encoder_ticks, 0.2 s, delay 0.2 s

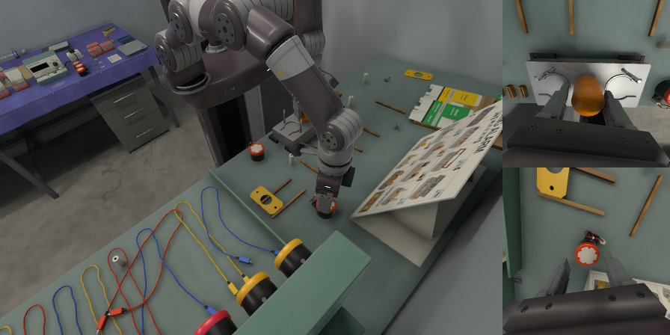R joints -6 54 17 60 1 49 -21, 574 -137 76, 0 1 -100, -45 89 1, 63. L joints -23 11 40 117 1 14 -166, 302 84 87, -2 1 -100, -15 -99 0, 62. Torso joints 766. Base. Camera 764 -455 618, -56 34 -75, 63 76 -13
1984,2657,2247,2735,2055,2600,1804,63,1783,2175,2500,3376,2054,2203,159,62,766,0,0,2048

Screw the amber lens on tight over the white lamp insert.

1984,2655,2247,2736,2055,2600,1804,63,1782,2180,2500,3372,2060,2205,230,67,766,0,0,2048
